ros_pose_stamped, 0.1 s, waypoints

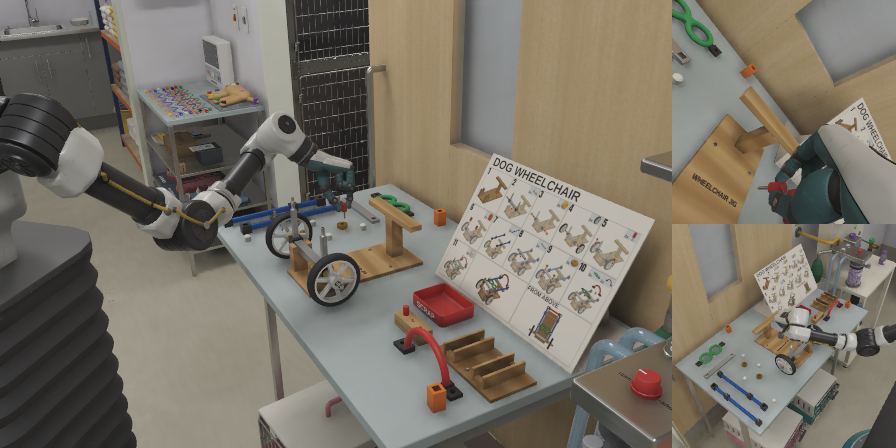R 558 -471 165, -17 -29 -94, 68 -73 10, 1, tips 15 35 124, 16 57 125, 7 45 63, -10 42 56, -22 42 51. Base. Camera -700 -917 734, 85 32 -42, 33 -94 -5
pose: {position: {x: 0.5578, y: -0.4713, z: 0.1651}, orientation: {x: 0.919, y: 0.355, z: -0.134, w: 0.107}}
gripper: {position: 0.0008}
thumb: {thumb_x: 0.0148, thumb_y: 0.0350, thumb_z: 0.1238}
index: {index_x: 0.0160, index_y: 0.0567, index_z: 0.1251}
middle: {middle_x: 0.0065, middle_y: 0.0449, middle_z: 0.0629}
ring: {ring_x: -0.0099, ring_y: 0.0423, ring_z: 0.0559}
little: {little_x: -0.0218, little_y: 0.0417, little_z: 0.0506}
base: {forward: 0.0000, left: 0.0000, turn_left: 0.000}

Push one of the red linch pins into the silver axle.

pose: {position: {x: 0.5764, y: -0.4417, z: 0.1647}, orientation: {x: 0.920, y: 0.344, z: -0.162, w: 0.101}}
gripper: {position: 0.0000}
thumb: {thumb_x: 0.0160, thumb_y: 0.0487, thumb_z: 0.1193}
index: {index_x: 0.0179, index_y: 0.0443, index_z: 0.1205}
middle: {middle_x: 0.0065, middle_y: 0.0450, middle_z: 0.0632}
ring: {ring_x: -0.0095, ring_y: 0.0411, ring_z: 0.0568}
little: {little_x: -0.0215, little_y: 0.0417, little_z: 0.0505}
base: {forward: -0.0001, left: -0.0001, turn_left: 0.000}
